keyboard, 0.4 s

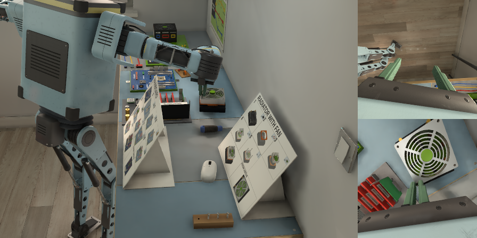R 133 929 1743, 2 99 16, 96 3 -29, 8. L -624 758 2039, -1 100 1, 19 -1 98, 82. Base. Camera 1021, 1 53 85, 100 -2 0

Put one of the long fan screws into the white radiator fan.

R> f9 x8
